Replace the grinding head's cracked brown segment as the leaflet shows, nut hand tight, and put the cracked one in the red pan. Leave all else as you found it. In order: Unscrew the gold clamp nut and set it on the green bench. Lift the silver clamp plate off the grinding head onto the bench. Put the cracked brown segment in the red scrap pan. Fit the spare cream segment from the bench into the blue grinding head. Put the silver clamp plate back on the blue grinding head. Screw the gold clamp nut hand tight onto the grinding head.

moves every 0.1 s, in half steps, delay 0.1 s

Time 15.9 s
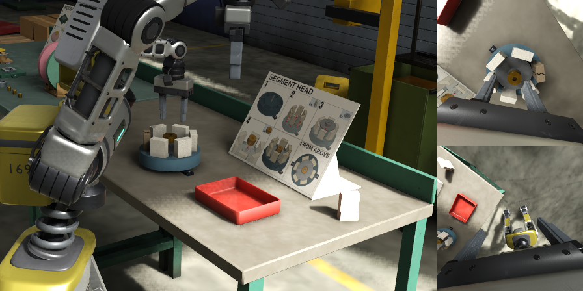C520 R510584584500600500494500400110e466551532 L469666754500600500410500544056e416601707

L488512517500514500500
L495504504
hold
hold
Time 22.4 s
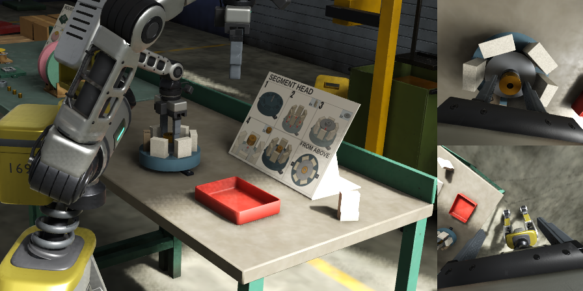C520 R510584584500600500494500400110e466551531 L469682758500600500544500410054e423600709

L500500500500610500500
L500500500500610500500
L500500500500612500500
L500500500500612500500
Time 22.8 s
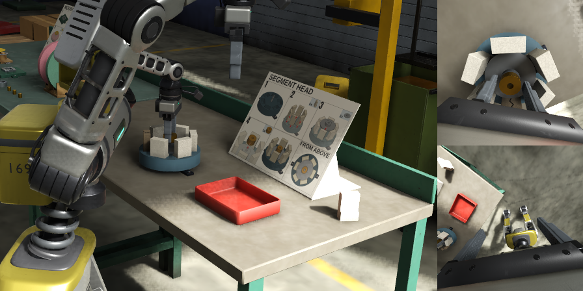C520 R510584584500600500494500400110e466551531 L469682758500600500474500404054e422602709

L500500500500610500500
L500500500501610502500
L500500500501612502500
L500500500500612500500
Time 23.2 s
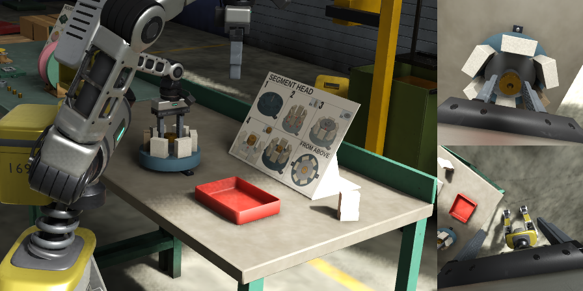C520 R510584584500600500494500400110e466551531 L469682758500600500411500455054e421604709

L500500500500610500500
L500500500500602500500
L500500500500566500500
hold
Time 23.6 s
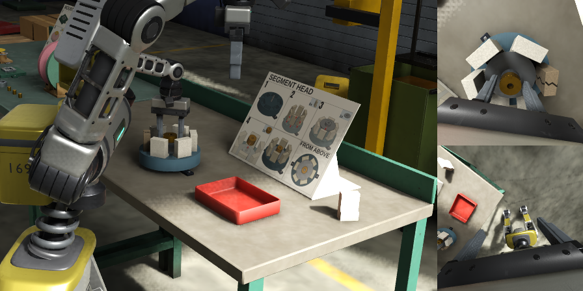C520 R510584584500600500494500400110e466551531 L469682758500600500404500529054e420606709

hold
hold
L500500500500454500477
L500500500500408500500
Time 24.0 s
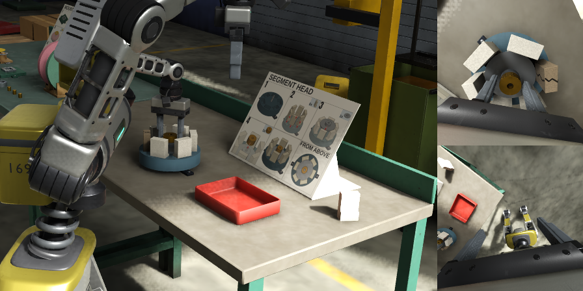C520 R510584584500600500494500400110e466551531 L469682758500600500404500530051e420606709

L500500500500390500500
L500500500500390500500
L500500500500388500500
L500500500500388500500
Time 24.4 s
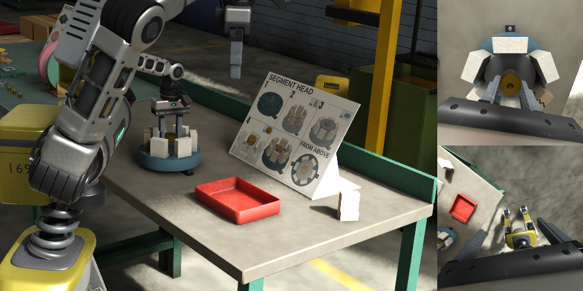C520 R510584584500600500494500400110e466551531 L469682758500600500418500442041e421604709

L500500500500388500500
L500500500500390500500
L500500500502390499500
L500500500502388499500
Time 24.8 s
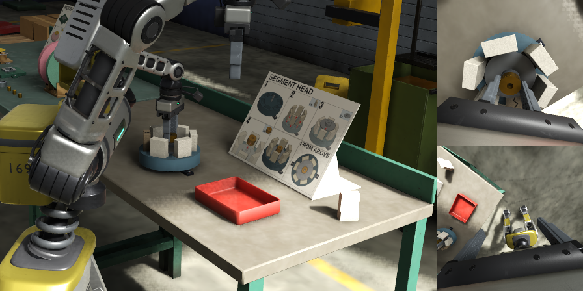C520 R510584584500600500494500400110e466551531 L469682758500600500487500401041e422602709

L500500500502388499500
L500500500502390499500e510482497
L500500500502390499500
L500500500500388500500
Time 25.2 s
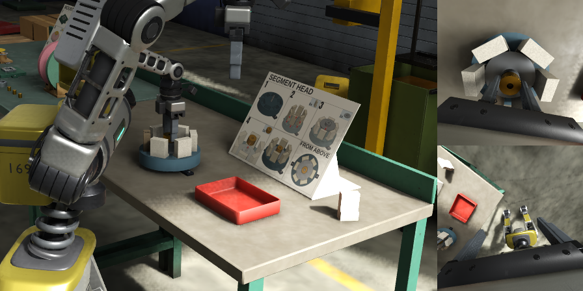C520 R510584584500600500494500400110e466551532 L469682758500600500564500423041e424598709

L500500500500388500500
L500500500500388500500
L500500500500390500500
L500500500500390500500
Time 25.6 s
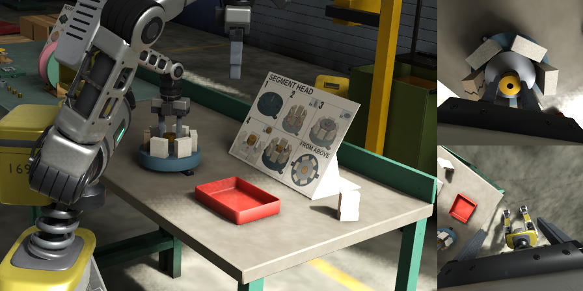C520 R510584584500600500494500400110e466551532 L469682758500600500599500486041e426596708

L500500500500388500500
L500500500500388500500
L500500500500390500500
L500500500500390500500e520480495
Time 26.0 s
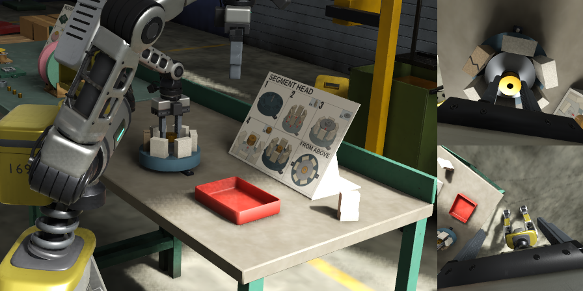C520 R510584584500600500494500400110e466551532 L469682758500600500571500571041e429593708

L500500500500388500500
L500500500500388500500
L500500500502388499500
L500500500502396499500
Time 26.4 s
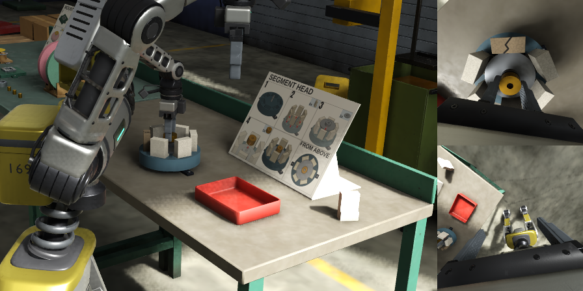C520 R510584584500600500494500400110e466551532 L469682758500600500505500600041e433590707

L500500500500436500500
L500500500500484500512
L500500500500542500500
L500500500500588500500
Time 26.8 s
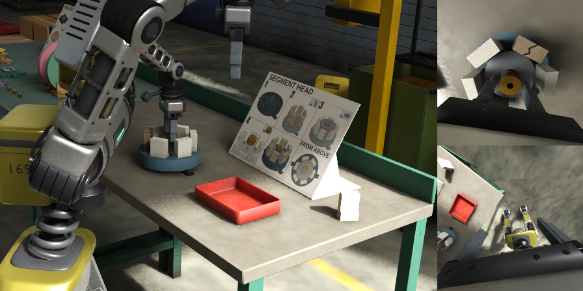C520 R510584584500600500494500400110e466551532 L469682758500600500480500598053e434589707

L500500500500608500500
L500500500500612500500
L500500500500612500500
L500500500500610500500e487510502
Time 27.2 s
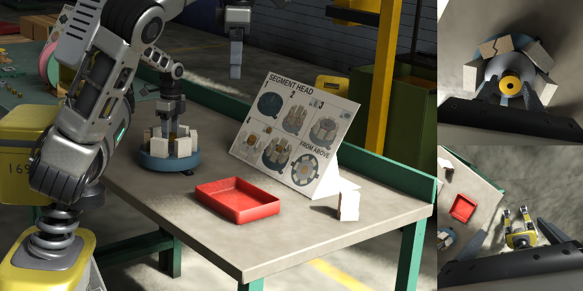C520 R510584584500600500494500400110e466551532 L469682758500600500558500581053e430592708

L500500500500610500500
L500500500501610502500
L500500500500610500500
L500502500500612500500
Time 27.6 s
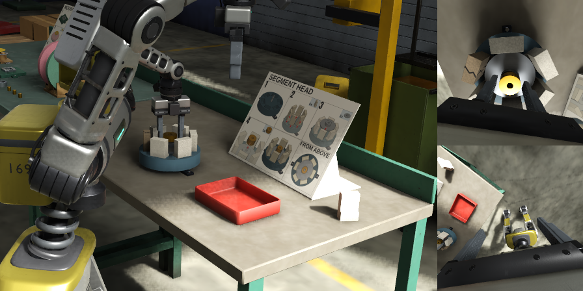C520 R510584584500600500494500400110e466551532 L469681758500600500597500523053e428594708

L500500500500612500500
L500500500500610500500
L500500500500610500500
L500500500501612502500
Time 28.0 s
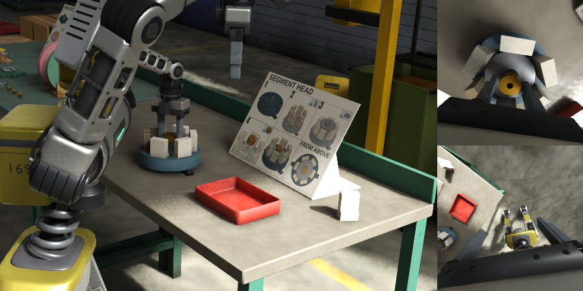C520 R510584584500600500494500400110e466551532 L469682758501600500583500444053e425597709

L500500500501612502500
L500500500500610500500
L500500500500610500500
L500500500500612500500
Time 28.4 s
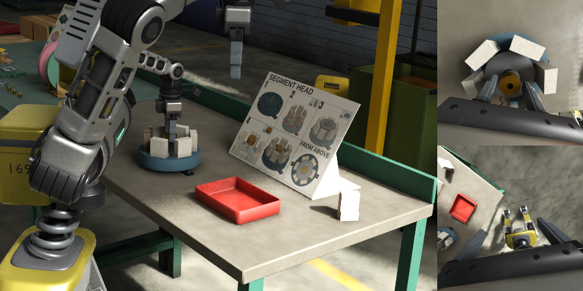C520 R510584584500600500494500400110e466551532 L469681758500600500504500400053e422601709

L500502500501612502500
L500500500501610502500
L500500500500610500500
L498500501500612500500
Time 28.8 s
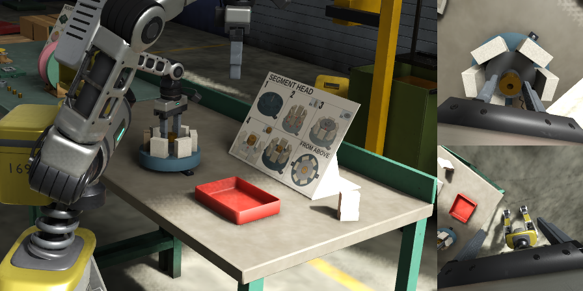C520 R510584584500600500494500400110e466551532 L469682757500600500429500430053e421603709

L498500501500612500500
L500500500500610500500
L500500500500610500500
L500500500501604502500
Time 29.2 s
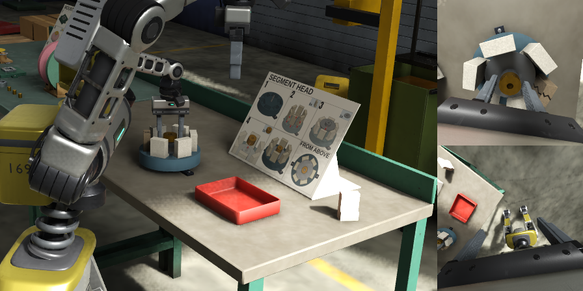C520 R510584584500600500494500400110e466551532 L469682758500600500400500495053e420605709

L500500500500566500500
L500500500500524500500
hold
hold
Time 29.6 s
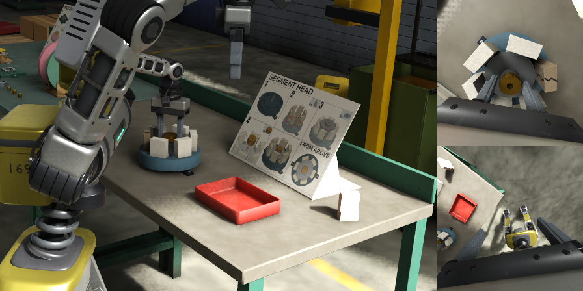C520 R510584584500600500494500400110e466551532 L469682758500600500406500534053e419606709

L500500500500456500477
L500500500500414500500
L500500500500398500500
L500500500500396500500
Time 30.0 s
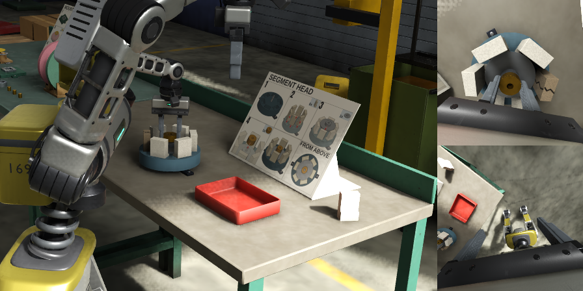C520 R510584584500600500494500400110e466551532 L469682758500600500401500485041e420605709

L500500500500396500500
L500500500500396500500
L500500500500396500500
L500500500500396500500
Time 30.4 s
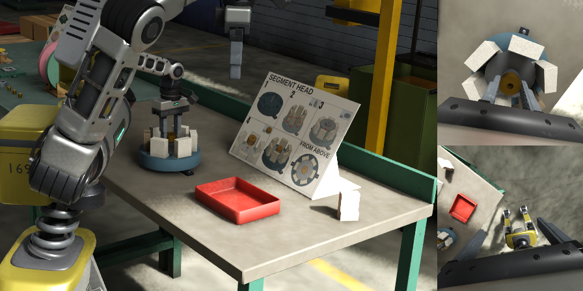C520 R510584584500600500494500400110e466551532 L469682758500600500433500426041e421604709

L500500500500398500500
L500500500502398499500
L500500500502396499500
L500500500500396500500
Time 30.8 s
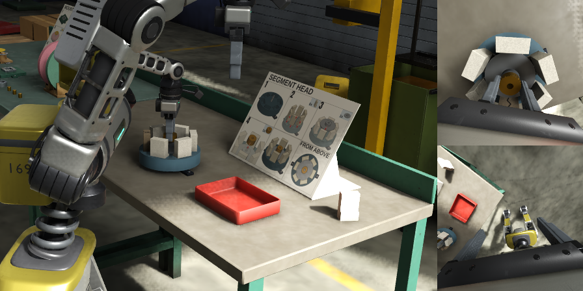C520 R510584584500600500494500400110e466551532 L469681758500600500503500400041e422601709

L500500500500396500500
L500500500500396500500
L500500500500398500500
L500500500500398500500e512482497
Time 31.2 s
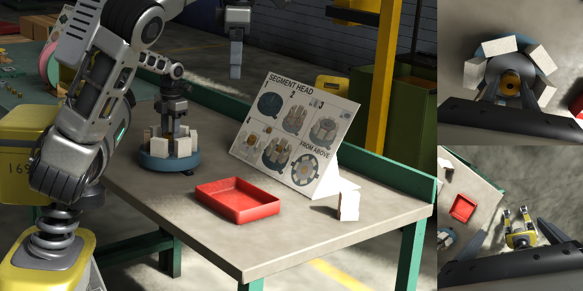C520 R510584584500600500494500400110e466551532 L469681758500600500572500431041e424599709

L500500500500396500500
L500500500500396500500
L500500500500396500500
L500500500500396500500
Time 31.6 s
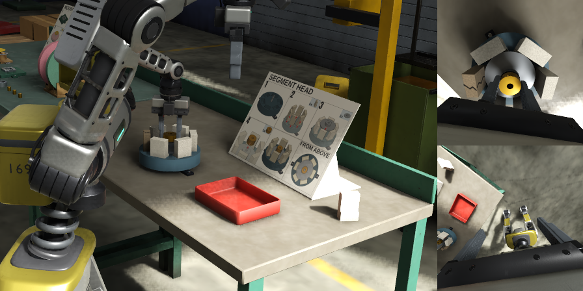C520 R510584584500600500494500400110e466551532 L469681758500600500599500510041e427595708

L500500500500398500500
L500500500500398500500
L500500500500396500500
L500500500500396500500
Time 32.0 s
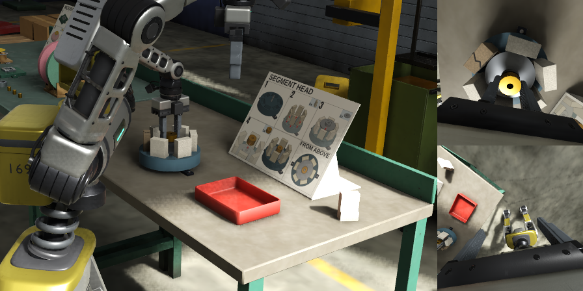C520 R510584584500600500494500400110e466551532 L469681758500600500572500570041e429593708

L500500500500398500500
L500500500500398500500e522480496
L500500500500396500500
L500500500500402500500
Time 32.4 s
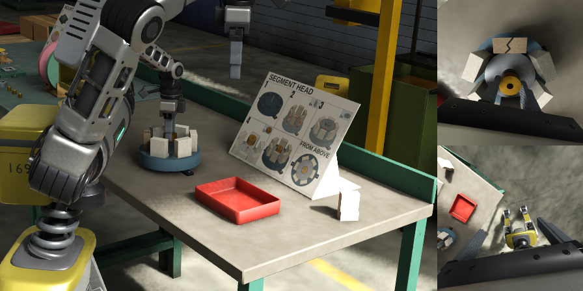C520 R510584584500600500494500400110e466551532 L469681758500600500503500600041e432590707

L500500500500440500500
L500500500500486500512
L500500500500542500500
L500500500500588500500
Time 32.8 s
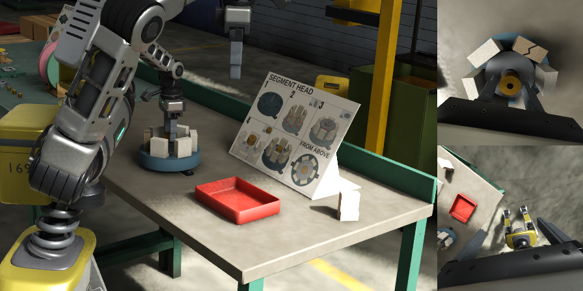C520 R510584584500600500494500400110e466551531 L469681758500600500480500598053e434589707

L500500500500608500500
L500500500500610500500
L500500500501610502500
L500500500500612500500
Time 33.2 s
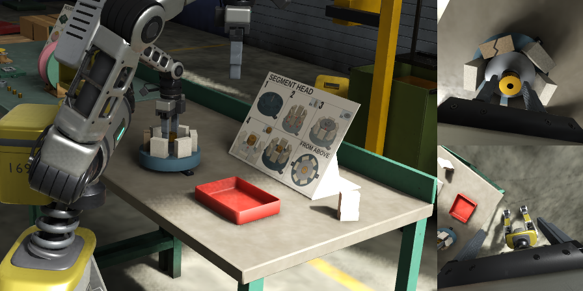C520 R510584584500600500494500400110e466551531 L469681758500600500548500588053e431591708

L500500500500612500500
L500500500500610500500
L500500500500610500500
L500500500500612500500
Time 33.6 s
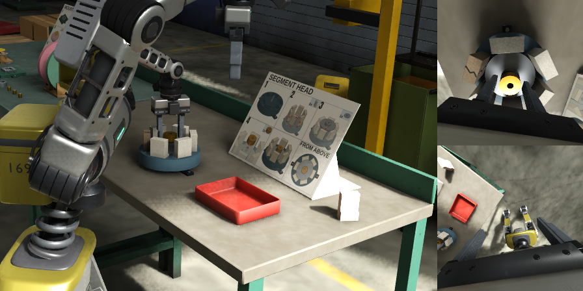C520 R510584584500600500494500400110e466551531 L469681758500600500597500523053e427595708

L500500500501612502500
L500502500501610502500
L500502500500610500500
L500500500500612500500
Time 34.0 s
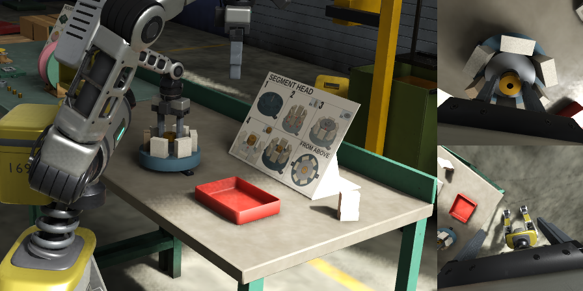C520 R510584584500600500494500400110e466551531 L469681758500600500577500436053e424599709

L500500500500612500500
L500500500501610502500
L500500500501610502500
L500500500500612500500
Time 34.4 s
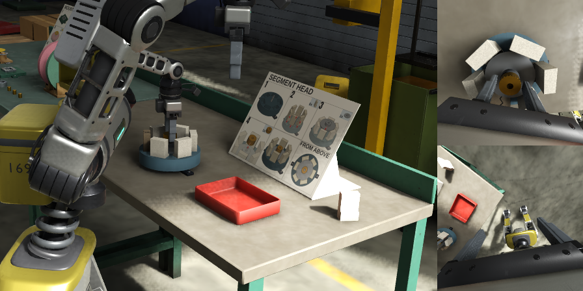C520 R510584584500600500494500400110e466551531 L469681758500600501514501401053e422601709

L500500500498612501500
L500500500501610502500
L500500500500610500500
L498500501500610500500
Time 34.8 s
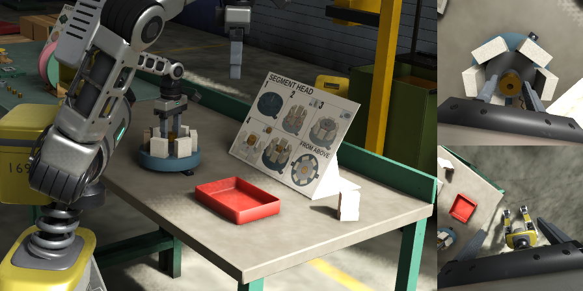C520 R510584584500600500494500400110e466551531 L469681758500600500429500430053e421604709

L500500500500612500500
L500500500500612500500
L500500500500610500500
L500500500500602500500
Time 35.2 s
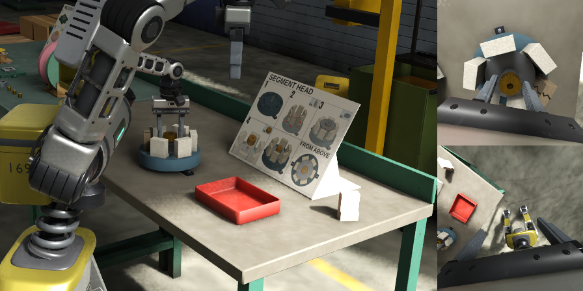C520 R510584584500600500494500400110e466551531 L469681758500600500400500495053e420605709

L500500500500566500500
hold
hold
L500500500500500500500
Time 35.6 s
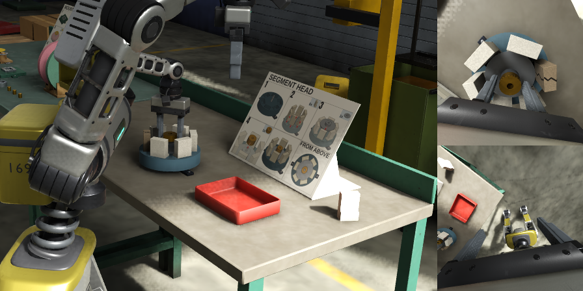C520 R510584584500600500494500400110e466551531 L469681758500600500406500534053e419606709

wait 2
L500500500500454500477
L500500500500410500500
L500500500500394500500
L500500500500394500500
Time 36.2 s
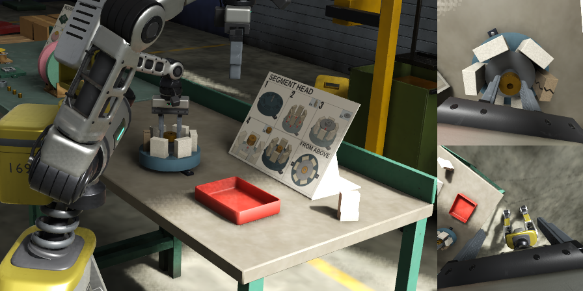C520 R510584584500600500494500400110e466551531 L469681758500600500400500492041e420606709

L500500500500394500500
L500500500500394500500
L500500500500392500500
L500500500500392500500
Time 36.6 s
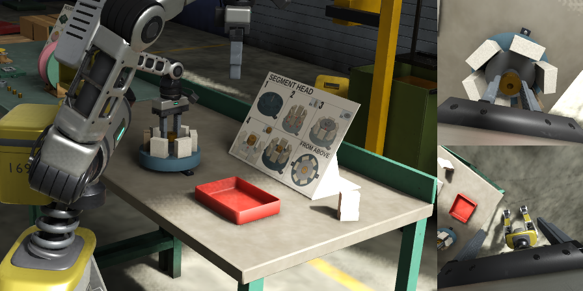C520 R510584584500600500494500400110e466551531 L469681758500600500436500423041e421604709

L500500500500394500500
L500500500500394500500
L500500500500392500500
L500500500500392500500
